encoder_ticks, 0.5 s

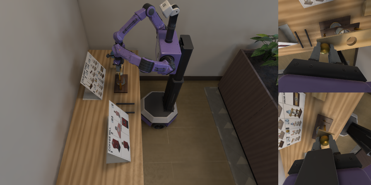R joints 152 -8 29 94 10 -68 110, 480 -33 1043, 0 0 -100, -85 -52 0, 29. L joints 135 35 52 105 -32 -88 -121, 477 147 1041, 0 0 -100, -35 -94 0, 29. Torso joints 748. Base. Camera 343 1217 2109, -3 -60 -80, -100 1 4
3778,1961,2376,3118,2165,1274,3304,29,3579,2448,2637,3248,1688,1044,668,29,748,0,0,2048

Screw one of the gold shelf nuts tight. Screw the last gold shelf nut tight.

3769,1975,2386,3117,2144,1271,3249,44,3593,2440,2619,3250,1696,1058,729,44,748,0,0,2048
